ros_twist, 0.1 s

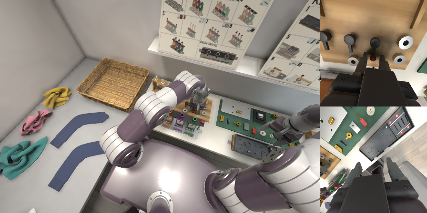R 376 -394 215, 0 1 -100, -53 -85 -1, 74. L 501 -38 27, 0 1 -100, -3 -100 -1, 36. Base. Camera 6 22 827, 47 19 -86, 36 -93 0

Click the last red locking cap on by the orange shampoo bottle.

right_twist: {linear: {x: 0.000, y: 0.000, z: 0.000}, angular: {x: 0.00, y: 0.00, z: 0.00}}
right_gripper: {position: 0.074}
left_twist: {linear: {x: 0.000, y: 0.000, z: 0.000}, angular: {x: 0.00, y: 0.00, z: 0.00}}
left_gripper: {position: 0.036}
cmd_vel: {linear: {x: 0.000, y: 0.000}, angular: {z: 0.00}}
